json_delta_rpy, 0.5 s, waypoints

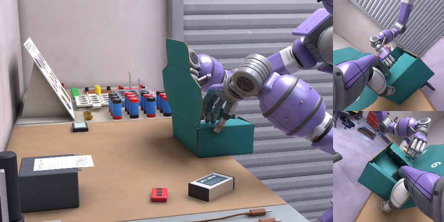R 541 -113 837, 10 3 -99, -3 100 3, 55, tips 15 12 124, 21 82 125, 4 82 125, -12 82 122. L 547 91 906, 25 -33 -91, 5 94 -33, 34, tips 15 -23 125, 21 -73 126, 4 -71 125, -12 -71 121. Base. Camera 945 1241 1197, -22 -95 -21, -97 23 -1

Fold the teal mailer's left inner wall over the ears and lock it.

{"right": {"position": {"x": -0.4, "y": 0.0, "z": -11.4}, "rotation": {"roll": -1.6, "pitch": 0.1, "yaw": 0.0}, "grip": 0.62, "thumb": {"thumb_x": -0.4, "thumb_y": 0.1, "thumb_z": 0.2}, "index": {"index_x": 1.1, "index_y": 7.4, "index_z": 0.5}, "middle": {"middle_x": 0.0, "middle_y": 0.1, "middle_z": 0.0}, "ring": {"ring_x": 0.0, "ring_y": 0.2, "ring_z": 0.0}}, "left": {"position": {"x": 1.0, "y": -0.7, "z": -6.0}, "rotation": {"roll": 0.9, "pitch": 0.0, "yaw": 0.2}, "grip": 0.23, "thumb": {"thumb_x": 0.0, "thumb_y": -5.9, "thumb_z": 0.0}, "index": {"index_x": -0.1, "index_y": 8.5, "index_z": -0.7}, "middle": {"middle_x": 0.0, "middle_y": 5.0, "middle_z": 0.0}, "ring": {"ring_x": 0.0, "ring_y": 4.0, "ring_z": 0.0}}}
